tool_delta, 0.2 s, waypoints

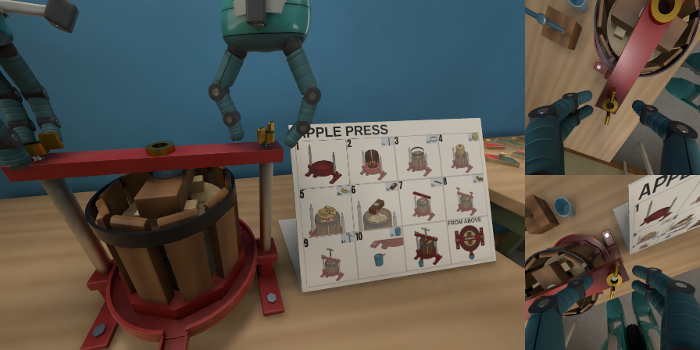R 2 63 240, 0 100 0, 98 0 -20, 55, tips 0 -36 146, 12 36 147, -12 35 146. L -250 64 192, 0 100 0, 56 0 -83, 55, tips 0 37 145, 12 -36 146, -12 -36 147. Base. Head 0 28. Camera 346, 0 47 88, 100 0 0

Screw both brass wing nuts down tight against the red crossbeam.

R500506495500500500501t500499500i500500500m500500500 L500495494500500500501t500500500i500499500m500499500
